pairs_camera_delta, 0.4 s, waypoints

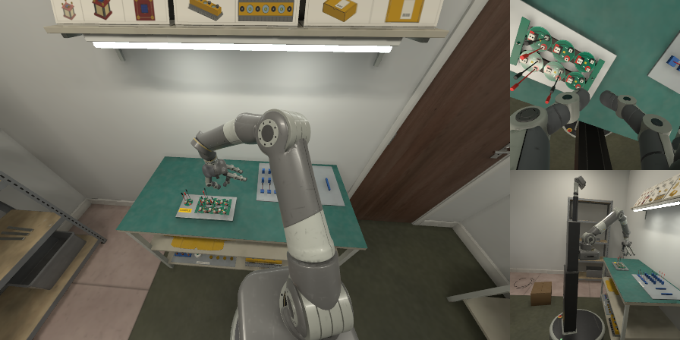R -176 76 892, 10 66 74, 92 -34 18, 12, tips 0 -19 176, 30 121 160, 0 16 178, -30 123 159. Base. Head -7 46. Camera 896, 0 -70 -72

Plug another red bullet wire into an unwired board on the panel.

position x=+116 y=-48 z=+67 rotation rx=+0.3 ry=-9.0 rz=-9.9 grip=+2 thumb thumb_x=+0 thumb_y=-1 thumb_z=+0 index index_x=+0 index_y=+4 index_z=-3 middle middle_x=+0 middle_y=+0 middle_z=+0 ring ring_x=+0 ring_y=+0 ring_z=+0 | base forward=+0 left=+0 turn_left=+0.0
